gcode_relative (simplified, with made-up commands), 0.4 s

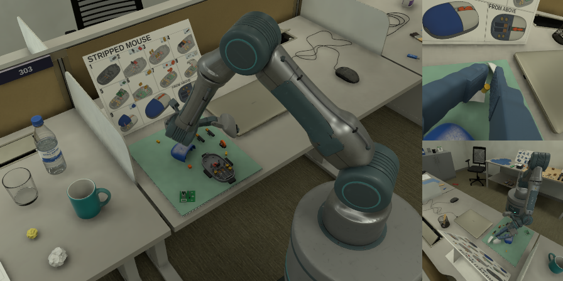R 650 110 76, 69 -47 -54, -49 -86 12, 9. Base. Camera -283 645 981, 60 -41 -69, -58 -81 -3

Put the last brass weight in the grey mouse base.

G91 G1 X-88.6 Y11.7 Z3.6 A0.0 B0.5 C-0.1 S8.0
